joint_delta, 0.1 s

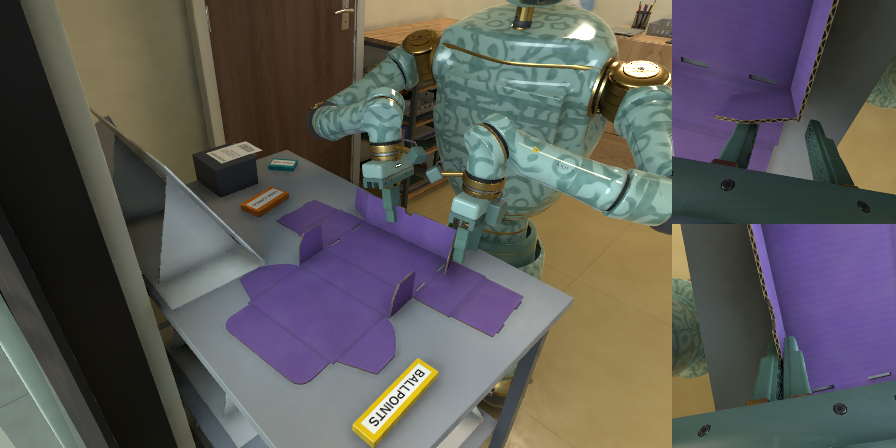R joints 77 24 -59 109 110 -121 23, 505 -42 45, 9 26 -96, 100 1 9, 3. L joints 87 33 -70 109 120 -128 28, 507 125 42, 7 -1 -100, -100 -1 -7, 45. Torso joints 190. Base. Camera 1159 381 534, -62 -55 -55, -66 75 0

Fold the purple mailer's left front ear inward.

R494499500498495502493497 L510454493461490499507501 B500500500
